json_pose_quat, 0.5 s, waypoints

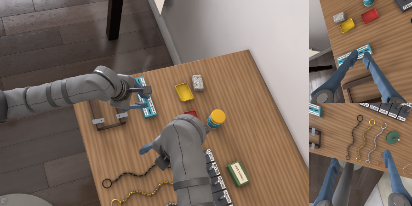R 497 -272 236, 0 0 -100, 0 -100 0, 124. L 660 -61 103, 54 -25 -80, -78 -51 -37, 15. Camera 177 -327 1211, 41 19 -89, 69 -71 16
{"right": {"position": [0.497, -0.272, 0.236], "rotation": [0.001, 1.000, 0.000, 0.000], "gripper": 0.124}, "left": {"position": [0.660, -0.061, 0.103], "rotation": [0.036, -0.812, 0.492, -0.313], "gripper": 0.015}}

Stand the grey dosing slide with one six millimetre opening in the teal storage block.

{"right": {"rotation": [0.000, 1.000, 0.000, 0.000]}, "left": {"position": [0.687, -0.091, 0.082], "rotation": [-0.043, -0.933, 0.232, -0.271], "gripper": 0.010}}
